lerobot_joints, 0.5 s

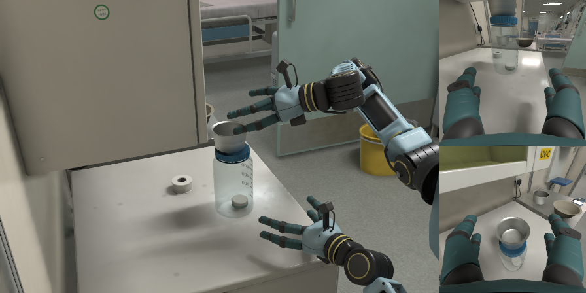R joints -12 117 54 127 -117 102 -9, 451 -370 271, 71 -62 -32, -65 -76 1, 112, tips 19 -65 131, 19 65 131, -19 65 131, -19 -65 131. L joints 63 14 -74 110 -148 25 -56, 406 -232 64, 26 -96 -7, -97 -26 0, 112, tips 19 66 131, 19 -66 132, -19 -66 132, -19 66 131. Torso joints 485. Camera 780 525 675, -25 -85 -46, -95 30 -4
{"right_j1.pos": -12.1, "right_j2.pos": 117.3, "right_j3.pos": 54.0, "right_j4.pos": 126.7, "right_j5.pos": -117.0, "right_j6.pos": 101.8, "right_j7.pos": -9.0, "right_grip.pos": 100, "right_thumb_x.pos": 18.6, "right_thumb_y.pos": -65.4, "right_thumb_z.pos": 131.1, "right_index_x.pos": 18.6, "right_index_y.pos": 65.1, "right_index_z.pos": 131.1, "right_middle_x.pos": -18.6, "right_middle_y.pos": 65.0, "right_middle_z.pos": 131.2, "right_ring_x.pos": -18.6, "right_ring_y.pos": -65.4, "right_ring_z.pos": 131.1, "left_j1.pos": 63.0, "left_j2.pos": 14.0, "left_j3.pos": -74.2, "left_j4.pos": 110.0, "left_j5.pos": -148.2, "left_j6.pos": 24.8, "left_j7.pos": -55.9, "left_grip.pos": 100, "left_thumb_x.pos": 18.6, "left_thumb_y.pos": 65.6, "left_thumb_z.pos": 131.0, "left_index_x.pos": 18.6, "left_index_y.pos": -66.5, "left_index_z.pos": 131.5, "left_middle_x.pos": -18.6, "left_middle_y.pos": -66.4, "left_middle_z.pos": 131.6, "left_ring_x.pos": -18.6, "left_ring_y.pos": 65.9, "left_ring_z.pos": 131.2, "t1.pos": 485.2}

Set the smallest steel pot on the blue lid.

{"right_j1.pos": -10.3, "right_j2.pos": 119.9, "right_j3.pos": 56.0, "right_j4.pos": 124.8, "right_j5.pos": -113.3, "right_j6.pos": 103.2, "right_j7.pos": -9.9, "right_grip.pos": 100, "right_thumb_x.pos": 18.6, "right_thumb_y.pos": -65.3, "right_thumb_z.pos": 131.1, "right_index_x.pos": 18.6, "right_index_y.pos": 64.7, "right_index_z.pos": 131.2, "right_middle_x.pos": -18.6, "right_middle_y.pos": 64.9, "right_middle_z.pos": 131.2, "right_ring_x.pos": -18.6, "right_ring_y.pos": -65.3, "right_ring_z.pos": 131.2, "left_j1.pos": 63.1, "left_j2.pos": 13.9, "left_j3.pos": -74.2, "left_j4.pos": 110.0, "left_j5.pos": -148.1, "left_j6.pos": 24.8, "left_j7.pos": -55.9, "left_grip.pos": 100, "left_thumb_x.pos": 18.6, "left_thumb_y.pos": 65.7, "left_thumb_z.pos": 131.0, "left_index_x.pos": 18.6, "left_index_y.pos": -67.1, "left_index_z.pos": 131.6, "left_middle_x.pos": -18.6, "left_middle_y.pos": -67.0, "left_middle_z.pos": 131.7, "left_ring_x.pos": -18.6, "left_ring_y.pos": 65.4, "left_ring_z.pos": 132.0, "t1.pos": 485.2}
